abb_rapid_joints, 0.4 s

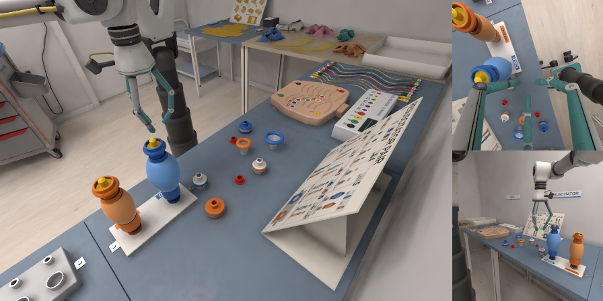R joints 59 73 -63 124 -99 93 98, 360 -279 220, 0 0 -100, -65 76 0, 38, tips 0 -25 199, 22 13 199, -22 13 199. Torso joints 471. Base. Camera 844 -485 540, -54 52 -67, 73 68 -6
MoveAbsJ [59.5,72.8,-62.9,124.0,-99.1,93.0,98.2], vmax, fine, tool0;
g_MoveTo 37.6;
Set_thumb [0.0,-25.4,199.4];
Set_index [21.6,12.5,199.4];
Set_middle [-21.7,12.8,199.2];
Set_torso [470.7];
Set_base [0.0,0.0,0.0];

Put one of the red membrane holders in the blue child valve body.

MoveAbsJ [57.9,54.8,-67.5,124.2,-107.7,96.3,121.8], vmax, fine, tool0;
g_MoveTo 37.7;
Set_thumb [0.0,-25.4,199.2];
Set_index [21.6,12.7,199.1];
Set_middle [-21.6,12.7,199.1];
Set_base [-0.1,0.1,0.0];
